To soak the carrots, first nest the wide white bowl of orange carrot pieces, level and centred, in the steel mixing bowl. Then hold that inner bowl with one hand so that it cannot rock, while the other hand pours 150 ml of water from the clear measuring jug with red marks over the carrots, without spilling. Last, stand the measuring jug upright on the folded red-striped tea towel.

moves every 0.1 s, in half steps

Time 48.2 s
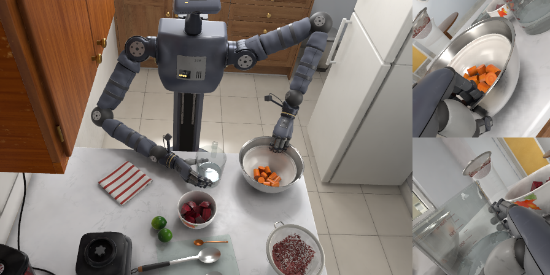C547 R527791480599514509512477404096t515485622i521625611m504614621r487609621l472602604e411785543 L596785509493598483537518591011t515466624i521440625m504440625r487440621l472444609e633683586

Rt500514504i500495503m500496501
Rt501525504i500490505m500493501
Rt501531504i500487506m500491502
Rt501528503m501490502
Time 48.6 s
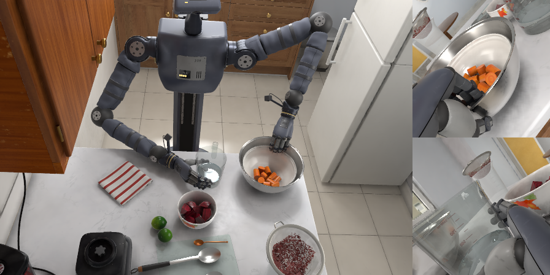C547 R527791480599514509512477403096t515492624i521622612m503613621r487614618l472611598e411785543 L596785509493598483537518591011t515466624i521440625m504440625r487440621l472444609e633683586

Rt500526503m501489502r500499500
hold
Rt500525503
Rr500499500
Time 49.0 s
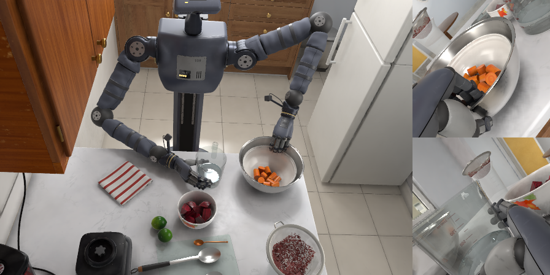C547 R527791480599514509512477403096t515492624i521622612m504613621r487613618l472611598e411785543 L596785509493598483537518591011t515466624i521440625m504440625r487440621l472444609e633683586

hold
hold
R501498503m500488502r500498501
hold
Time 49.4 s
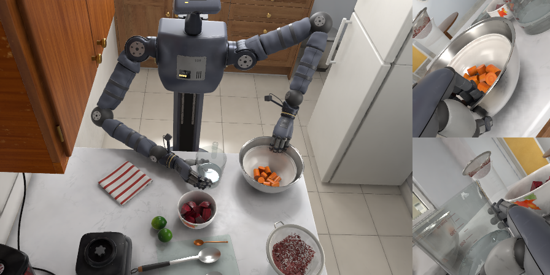C547 R527791480599514509512477403096t515492624i521622612m504613621r487611619l472611598e411785543 L596785509493598483537518591011t515466624i521440625m504440625r487440621l472444609e633683586

hold
Rt500525503r500502499
hold
hold
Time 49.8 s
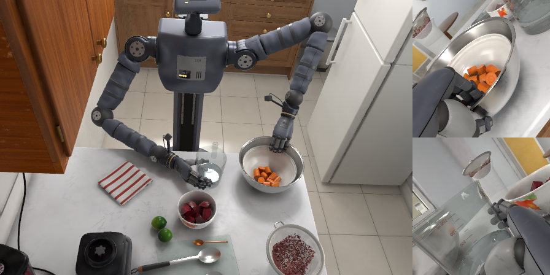C547 R527791480599513509512477403096t514492624i520622612m503613621r487613618l472611598e412785543 L596785509493598483537518591011t515466624i521440625m504440625r487440621l472444609e633683586

Rt500525503r500499500
hold
Lt501490497
hold
